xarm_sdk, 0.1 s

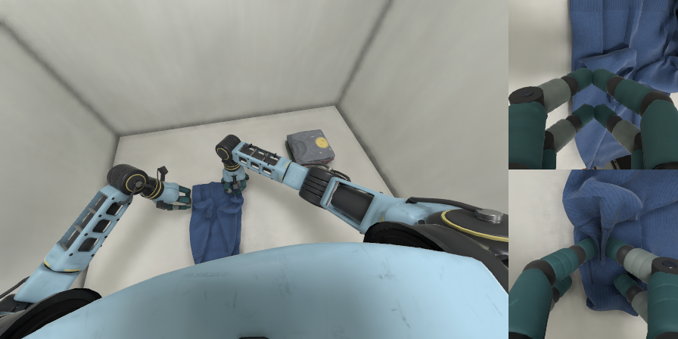R 412 4 820, -24 0 -97, 0 100 1, 0, tips 18 -2 131, 19 15 131, -19 27 131, -19 -29 131. L 365 191 891, 0 -31 -95, 1 -95 31, 0, tips 19 5 130, 19 -8 131, -19 -6 130, -19 8 130. Base. Camera 118 -12 1480, 49 -10 -87, -19 -98 0
right.set_servo_cartesian([412.1, 4.4, 820.0, 179.7, -13.9, -179.7])
right.set_gripper_position(0)
right.move_thumb(18.3, -1.6, 131.4)
right.move_index(18.6, 14.5, 131.1)
right.move_middle(-18.6, 27.4, 130.8)
right.move_ring(-18.6, -28.5, 131.1)
left.set_servo_cartesian([365.2, 191.3, 890.5, 162.1, -0.1, 0.5])
left.set_gripper_position(0)
left.move_thumb(18.7, 5.5, 130.0)
left.move_index(18.6, -7.6, 130.7)
left.move_middle(-18.6, -5.6, 130.3)
left.move_ring(-18.6, 7.6, 130.5)
base.move(0.0, 0.0, 0.0)

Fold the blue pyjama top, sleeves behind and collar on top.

right.set_servo_cartesian([411.8, 4.3, 817.9, 180.0, -13.9, -179.9])
right.move_thumb(18.3, 28.5, 109.3)
right.move_index(18.6, -31.1, 95.2)
right.move_middle(-18.6, 28.6, 131.2)
right.move_ring(-18.6, -28.8, 131.1)
left.set_servo_cartesian([365.5, 191.3, 890.3, 162.2, 0.0, 0.5])
left.move_thumb(18.7, 3.9, 129.8)
left.move_index(18.6, -4.5, 128.8)
left.move_middle(-18.6, -1.5, 129.2)
left.move_ring(-18.6, 4.1, 129.2)
